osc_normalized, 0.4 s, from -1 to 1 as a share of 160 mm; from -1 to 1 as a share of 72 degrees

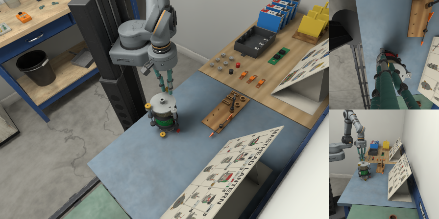R 294 -265 1019, 0 -1 -100, 98 21 0, 23. Base. Camera 512 -845 1667, -25 57 -78, 96 25 -12

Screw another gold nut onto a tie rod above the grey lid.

[0.000, 0.000, 0.004, 0.000, 0.000, 0.244, 0.45, 0.000, 0.000, 0.000]
